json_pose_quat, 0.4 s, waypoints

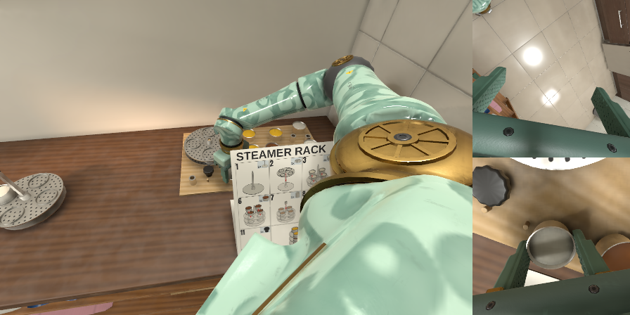R 383 -442 41, -1 -1 -100, -14 -99 1, 54. L 350 208 328, -19 48 -86, 4 88 48, 110. Base. Head -53 46. Camera 88 -65 610, 42 -56 -72, -80 -60 0
{"right": {"position": [0.383, -0.442, 0.041], "rotation": [0.003, 0.998, -0.070, -0.003], "gripper": 0.054}, "left": {"position": [0.350, 0.208, 0.328], "rotation": [0.098, 0.004, -0.964, -0.249], "gripper": 0.110}, "base": [0.000, 0.000, 0.000], "head": [-0.933, 0.798]}

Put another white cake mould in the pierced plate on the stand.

{"right": {"position": [0.463, -0.464, 0.112], "rotation": [0.006, 0.989, -0.150, -0.004], "gripper": 0.048}}
